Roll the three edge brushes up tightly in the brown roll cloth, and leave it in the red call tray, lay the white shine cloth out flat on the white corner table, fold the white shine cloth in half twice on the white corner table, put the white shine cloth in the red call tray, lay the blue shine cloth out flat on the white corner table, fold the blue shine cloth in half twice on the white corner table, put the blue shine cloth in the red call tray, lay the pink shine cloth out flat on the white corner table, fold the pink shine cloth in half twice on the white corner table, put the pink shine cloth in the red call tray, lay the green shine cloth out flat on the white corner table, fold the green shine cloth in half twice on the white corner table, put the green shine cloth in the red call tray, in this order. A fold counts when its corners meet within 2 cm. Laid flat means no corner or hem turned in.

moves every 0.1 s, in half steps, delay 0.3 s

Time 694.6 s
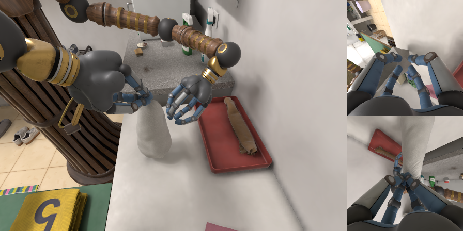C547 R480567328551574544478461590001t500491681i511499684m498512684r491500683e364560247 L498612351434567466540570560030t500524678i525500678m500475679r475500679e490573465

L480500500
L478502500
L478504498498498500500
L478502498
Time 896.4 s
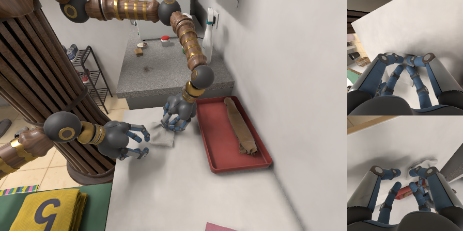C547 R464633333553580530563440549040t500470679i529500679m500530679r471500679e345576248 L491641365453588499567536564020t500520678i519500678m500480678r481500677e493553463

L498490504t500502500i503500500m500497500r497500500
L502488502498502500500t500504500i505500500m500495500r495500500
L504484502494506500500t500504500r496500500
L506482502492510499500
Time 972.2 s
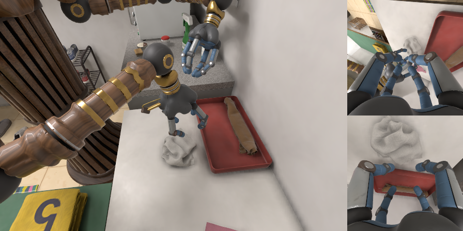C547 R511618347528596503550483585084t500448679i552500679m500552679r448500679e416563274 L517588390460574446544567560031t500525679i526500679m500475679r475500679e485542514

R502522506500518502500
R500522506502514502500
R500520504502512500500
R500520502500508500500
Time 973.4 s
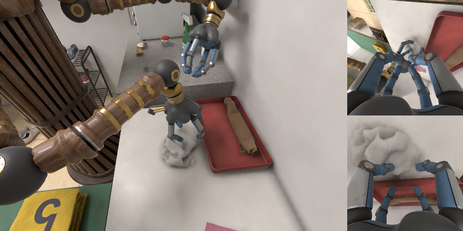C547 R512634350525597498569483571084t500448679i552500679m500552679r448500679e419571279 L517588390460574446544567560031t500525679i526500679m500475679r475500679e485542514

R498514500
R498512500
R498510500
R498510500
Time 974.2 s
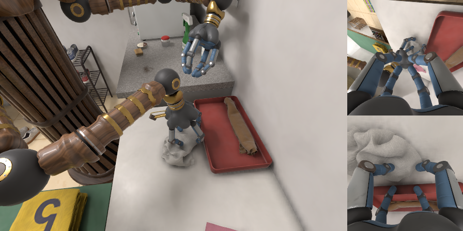C547 R512640350526597498569483571084t500448679i552500679m500552679r448500679e418574279 L517588390460574446544567560031t500525679i526500679m500475679r475500679e485542514

Rt500498501
hold
hold
R496506498502502498500t500501500i499500500m500498499r502500499
R496508496t500505499i493500498m500491498r508500498
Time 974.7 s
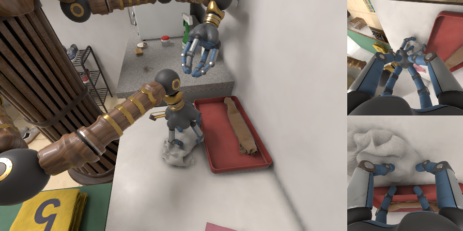C547 R512640350525597498569484571084t500449679i552500678m500552679r448500679e419574279 L517588390460574446544567560031t500525679i526500679m500475679r475500679e485542514

R496510496t500511497i484500495m500483495r517500495
R496510498t500516495i476499492m500475492r525500492
R496508498t500516495i476500492m500476491r524500492
R494504498t500510498i485500496m500486496r514500496
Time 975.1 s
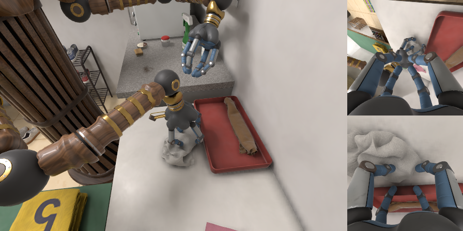C547 R512641349525597498569483570069t500455677i545500676m500544677r455500677e418575279 L517588390460574446544567560031t500525679i526500679m500475679r475500679e485542514

R494500496t500503501i497500501m500497501r503500501
R494500496500500498500t500499503i504500504m500504504r496500504
Rt500495503i508500505m500508505r492500505
R496500496t500491504i512500505m500512505r488500505
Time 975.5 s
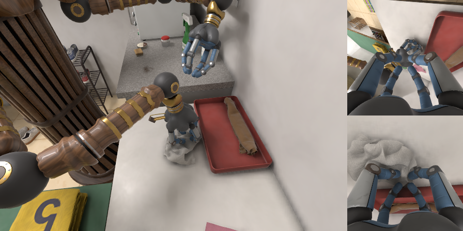C547 R511642349526597498569483570033t500470673i524500670m500523671r476500671e417576278 L517588390460574446544567560031t500525679i526500679m500475679r475500679e485542514

Rt500488505i514500505m500515505r486500505
R496502496t500490505i509500504m500510504r491500504
R494504496t500490505i507500503
R494508494t500494504i503499503m500499501r501500501
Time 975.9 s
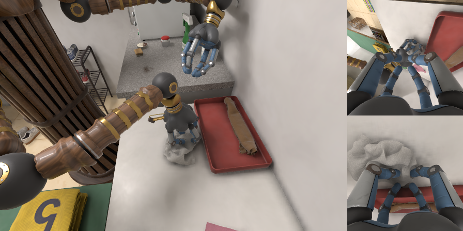C547 R511642348527596498569482570048t500467675i534500676m500535677r464500677e416576278 L517588390460574446544567560031t500525679i526500679m500475679r475500679e485542514

R494508494t500499501i498499500m500495498r506500498
R494510494t500503500i491499498m500488496r512500496
R494510494t500507497i486499494m500483493r517500493
Rt500507498i486499495m500485494r515500494
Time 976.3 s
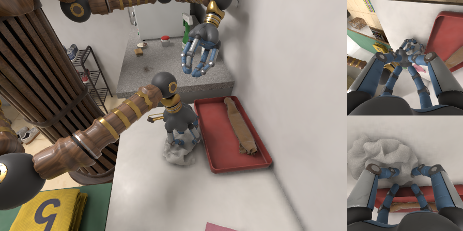C547 R510641348526596498569483570053t500466677i536501678m500539679r462500679e416576277 L517588390460574446544567560031t500525679i526500679m500475679r475500679e485542514

R496506498t500506498i488499495m500488495r512500495
R494502498t500505499i492499497m500492497r508500497
R494500496i496500499m500496499r504500499
Rt500502501m500498501r502500501
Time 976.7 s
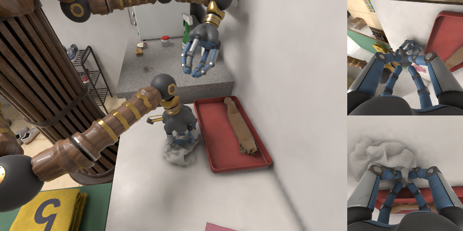C547 R510643347526597498569483570026t500476673i521500672m500521672r479500672e415577277 L517588390460574446544567560031t500525679i526500679m500475679r475500679e485542514

R496500498i500500501m500500502r500500502
R496500496t500501501i498500501m500499501r501500501
R494500496
Rt500501501m500498500r502500500
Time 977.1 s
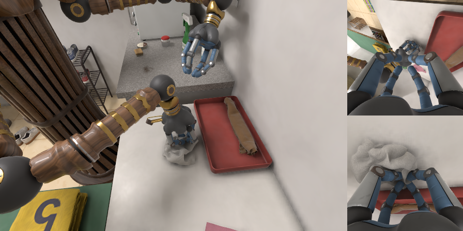C547 R509643346526596498569482570019t500479673i518500672m500518672r483500672e414577276 L517588390460574446544567560031t500525679i526500679m500475679r475500679e485542514

R496502496r501500500
R496502496t500502500i496499498m500497499r503500499
R496502496t500502500i494499498m500495498r504500499
R496502496t500504499i492499497m500493497r506500497
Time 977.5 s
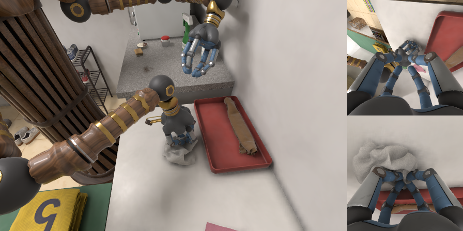C547 R508643346526596498569482570016t500481674i517501673m500517673r484500672e414577276 L517588390460574446544567560031t500525679i526500679m500475679r475500679e485542514

R494500496t500505498i490499495m501490495r508500496
R494502496t500507496i487499493m501487493r511500494
R496502496t500508496i486499492m501487493r511500494
R496502496t500508496i485499492m501486492r512500493e500496498
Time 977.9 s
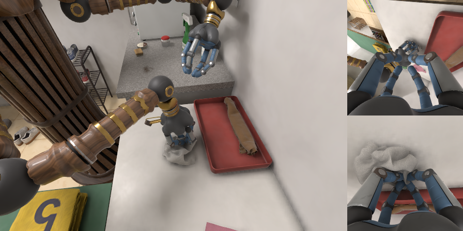C547 R508643345526596498569482570012t500484673i515501673m499515672r487500672e413577275 L517588390460574446544567560031t500525679i526500679m500475679r475500679e485542514

R496502496t500509495i485499491m501485491r512500492
R496502496t500509495i484499491m501484491r513500492
R496502496
R494502496
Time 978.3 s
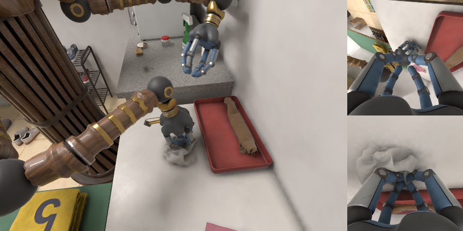C547 R507643345526596498569482570011t500485673i515501673m499515673r488499671e412576274 L517588390460574446544567560031t500525679i526500679m500475679r475500679e485542514

R494502496
R496504496t500510495r513501492
R496504496
R494504496i483499490
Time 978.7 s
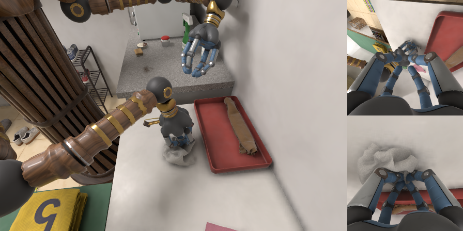C547 R507643344526596498569482570010t500485673i515501673m499515673r488499671e412576274 L517588390460574446544567560031t500525679i526500679m500475679r475500679e485542514

Rm501483490
R496504496r514501492
R494504494
R494504494
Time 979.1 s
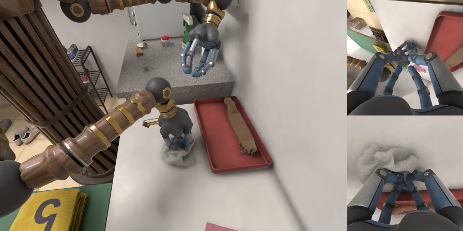C547 R506643343527596498569482570010t500485674i515501673m499515673r489499672e411577273 L517588390460574446544567560031t500525679i526500679m500475679r475500679e485542514

R496502496t500510494
R496500496
Rm500482489
R498496498i482499489
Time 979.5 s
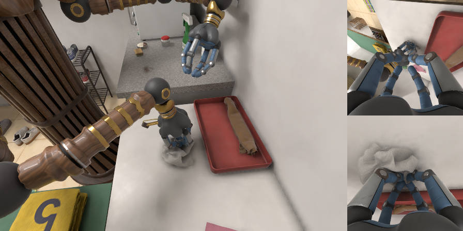C547 R505643343526596498569482570010t500485674i515501673m500515674r489499672e410577273 L517588390460574446544567560031t500525679i526500679m500475679r475500679e485542514

R498494500
R498494500t500511494r514501491
hold
hold
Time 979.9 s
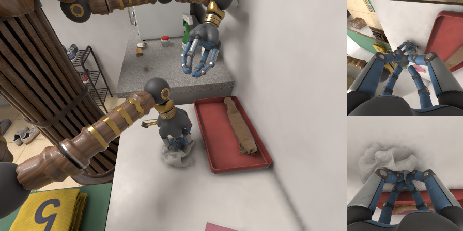C547 R505642342526596498569482570010t500485674i515501673m500514674r489499672e410576272 L517588390460574446544567560031t500525679i526500679m500475679r475500679e485542514

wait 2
R498494500
R498492500
R498488500
R498486500
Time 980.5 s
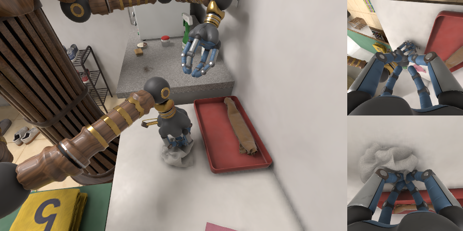C547 R505642343526596498569482570010t500485675i515501674m500514673r489499672e410576272 L517588390460574446544567560031t500525679i526500679m500475679r475500679e485542514

R498486498
R498484498
R498480498502500500500
R498478500
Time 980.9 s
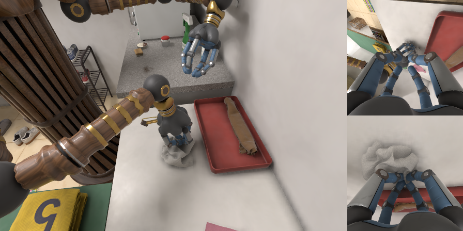C547 R505639342526596498569482570010t500485675i515501674m500514673r489499672e410575272 L517588390460574446544567560031t500525679i526500679m500475679r475500679e485542514

R498472498502500500500
R498466496504500502500e500484494
R496462494506498502500e497482492
R496460494508498501500
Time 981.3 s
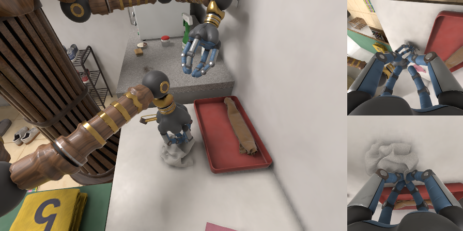C547 R505634342526596499569481570010t500485675i515501674m500514673r489499672e410573272 L517588390460574446544567560031t500525679i526500679m500475679r475500679e485542514

R497456492508500501500
R497454492508500501500
R497452492508498501500
R495452492510498501500
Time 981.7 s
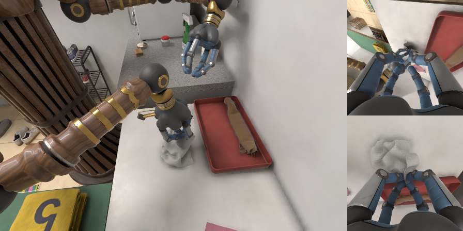C547 R505626341525597505569479569010t500485675i515501674m500514674r489499672e409570269 L517588390460574446544567560031t500525679i526500679m500475679r475500679e485542514

R495452492510498501500e495484492
R495452492510498501500e495482492
R495452492510498501500
R497454492510498501500
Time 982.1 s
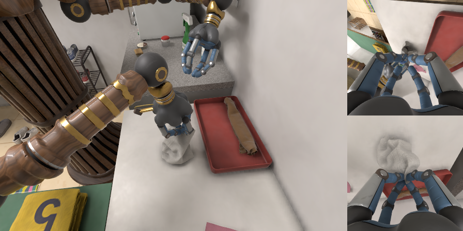C547 R504615340524596512568474568010t500485675i515501674m500514674r489499672e407567267 L517588390460574446544567560031t500525679i526500679m500475679r475500679e485542514

R497458492508500503500
R495462492506500504500t500511493
R496466496506498502500
R498472496506498500500i481499489
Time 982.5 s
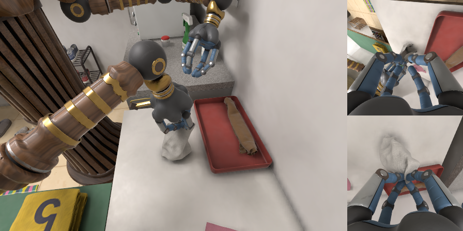C547 R504606338523596519568471567009t500485675i515501674m500514674r489499672e406564266 L517588390460574446544567560031t500525679i526500679m500475679r475500679e485542514

R498478496506500500500
R498484496
R498490498
Rm501482489
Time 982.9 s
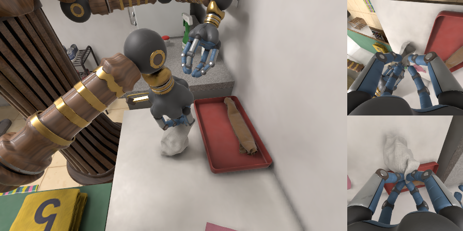C547 R504599337522595523568468566010t500485675i515501674m499514674r489499672e405563265 L517588390460574446544567560031t500525679i526500679m500475679r475500679e485542514

hold
hold
Rt500512493
hold
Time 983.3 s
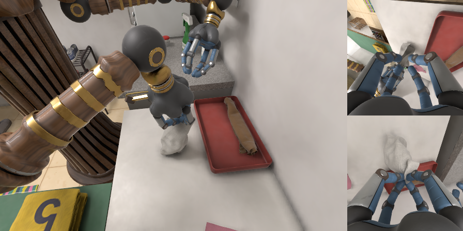C547 R504598337522595524568468566009t500485675i515501674m499514674r489499672e405562265 L517588390460574446544567560031t500525679i526500679m500475679r475500679e485542514

hold
Rr515502491
R496496500
R496488500502498500500
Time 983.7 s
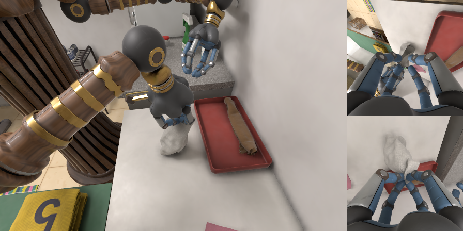C547 R504598337522595524568468566009t500485675i515501674m499514674r489498672e405562265 L517588390460574446544567560031t500525679i526500679m500475679r475500679e485542514

R498480498504498502500m500481488e502492500
R498476496504500502500e504484500
R498470496504500502500
R496466496506498502500
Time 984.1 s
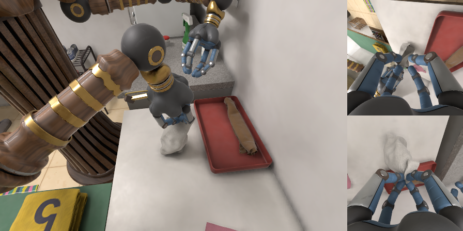C547 R504596337521594525567467566009t500485675i515501674m500514674r490499673e405561265 L517588390460574446544567560031t500525679i526500679m500475679r475500679e485542514

R496464496506498502500
R498462496506500500500
R498462496506500500500
R496460494506498502500
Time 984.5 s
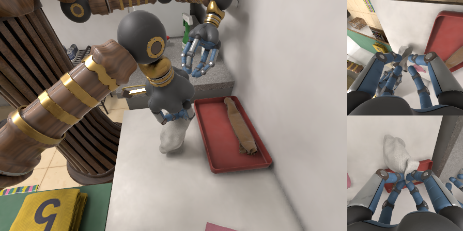C547 R503589336520594529567465565009t500485675i515501674m500514674r490499673e405559264 L517588390460574446544567560031t500525679i526500679m500475679r475500679e485542514

R496460494508498501500
R498460496508498501500e504486502
R498464496506498502500
R496464496504500502500
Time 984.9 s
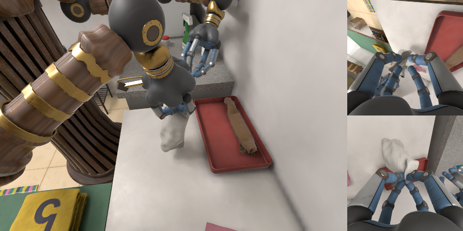C547 R503581335520592534567462564009t500485675i515501674m500514674r490499673e405556264 L517588390460574446544567560031t500525679i526500679m500475679r475500679e485542514

R496470496504500502500
R498472498506498502500
R498476498
R498482498502500500500
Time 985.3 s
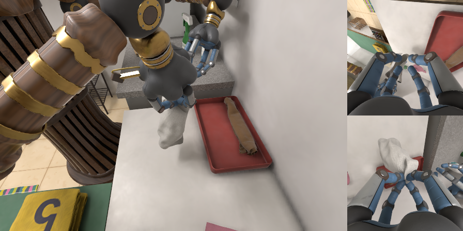C547 R503573334518591538567461563009t500485675i515501674m500514674r490499673e406553264 L517588390460574446544567560031t500525679i526500679m500475679r475500679e485542514

R498490498
hold
R496498500
hold
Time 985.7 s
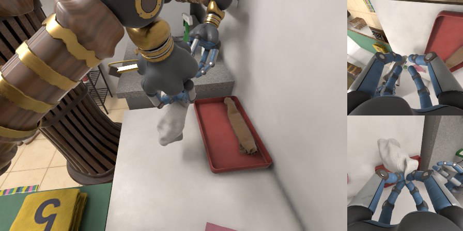C547 R503570334518590540567459562009t500485675i515501674m500514674r490499673e406552264 L517588390460574446544567560031t500525679i526500679m500475679r475500679e485542514

hold
R498498500
hold
hold
hold
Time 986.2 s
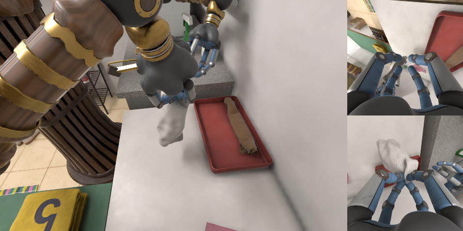C547 R503570334518590540567459562009t500485675i515501674m500514674r490499673e406552264 L517588390460574446544567560031t500525679i526500679m500475679r475500679e485542514

hold
L498496496498502500500t500505500i505500500m500495500r495500500
L499494490494504500500t500506500i506500500m500494500r494500500
L499494486492504503500
L499494484490506503500m500497500r497500500
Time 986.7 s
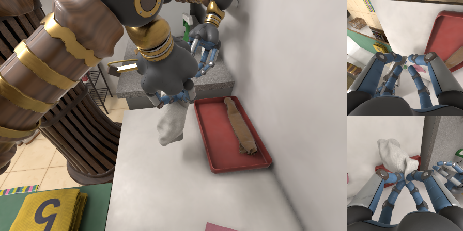C547 R503570334518590540567459562009t500485675i515501674m500514674r490499673e406552264 L517587389460574446544568559033t500526679i526500679m500474679r474500679e485542514

L499492482488506503500t500501500
L500490480486506503500
L500490476486508503500
L500490476486510503500
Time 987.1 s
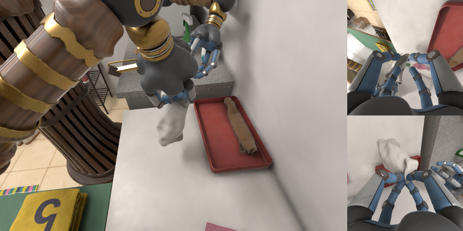C547 R503570334518590540567459562009t500485675i515501674m500514674r490499673e406552264 L517586386456569442545573552043t500531679i531500679m500469679r469500679e486546511

L500490476484510503500e511524465
L500490474484508503500
L500488474484508503500
L498488476484508505500
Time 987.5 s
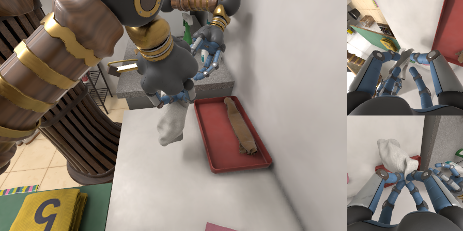C547 R503570334518590540567459562009t500485675i515501674m500514674r490499673e406552264 L518584380450561438546579540044t500532679i532500679m500469679r469500679e488552506

L498492478486508505500
L500492480488506503500
L499492482490506503500
L499492484490506503500
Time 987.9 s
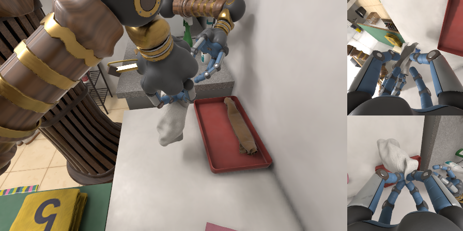C547 R503570334518590540567459562009t500485675i515501674m500514674r490499673e406552264 L518581374444552435546584528044t500532679i532500679m500469679r469500679e489558499

L499494486492504501500
L499496492494502500500
hold
hold
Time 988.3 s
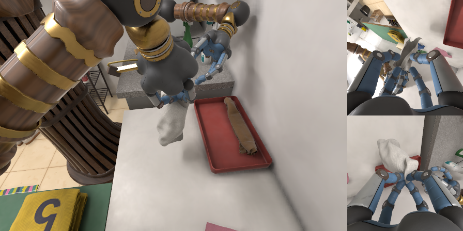C547 R503570334518590540567459562009t500485675i515501674m499514674r490499673e406552264 L518580371441547434545587521044t500532679i532500679m500469679r469500679e490561494

hold
hold
hold
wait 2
L496502500502500502500t500499500i499500500m500501500r501500500e503492490
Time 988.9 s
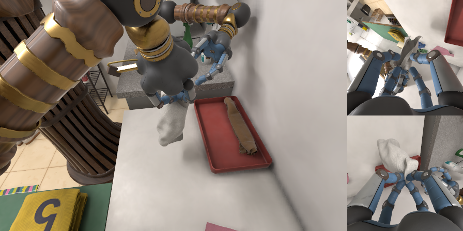C547 R503570334518590540567459562009t500485675i515501674m499514674r490499673e406552264 L518580370440546434545587519044t500532679i532500679m500469679r469500679e490561494

L494506498506498506500t500494498i492500497m500508497r508500497
L494510496509496507500t500497500i498500500m500502500r502500500
L494514494509496507500t500496498i495500498m500505498r505500498
L494516494511496509500t500491496i487500494m500513494r512500494
L491518493513494511500t500499500i499500500m500501500r501500500
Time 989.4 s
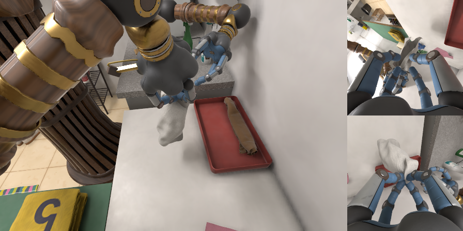C547 R503570334518590540567459562009t500485675i515501674m499514674r490499673e406552264 L518581370440546435542588523035t500528678i527500677m500473678r473500677e491560494

L491520493515494511500t500496499i495500498m500505498r505500498
L491520493517494511500t500505503i508500504m500492504r493500504
L491522491517492513500t500504502
L489524489517492513500e504496478
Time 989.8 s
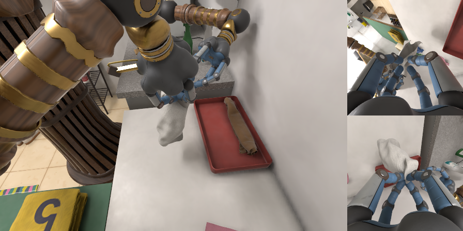C547 R503570334518590540567459562009t500485675i515501674m499514674r490499673e406552264 L517586368439547437534588533027t500524677i522500676m500478676r478500676e491560491

L491524489517492513500e504492478
L491524491517492515500r499500501
L491524491517492515500
L489524491519492515500
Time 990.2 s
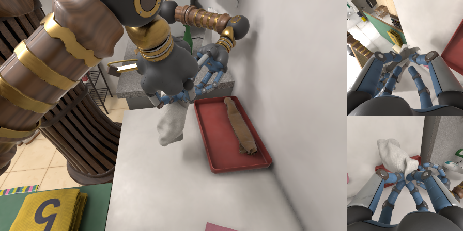C547 R503570334518590540567459562009t500485675i515501674m499514674r490499673e406552264 L515591366437549440522586547036t500528679i528500678m500473678r473500678e492559489

L489524491519492513500
L491524491517492513500
L491524491517492513500e501524468
L491524491517494513500
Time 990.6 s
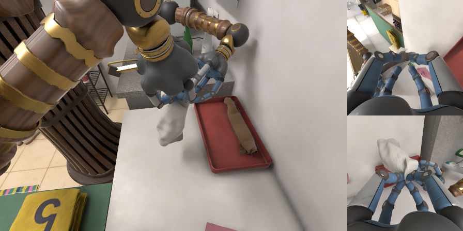C547 R503570334518590540567459562009t500485675i515501674m499514674r490499673e406552264 L513597363435550443509580559036t500528679i528500678m500472678r472500679e492559485

L491522491515494513500
L491520493515494511500
L491518493513494511500
L491516493511494509500
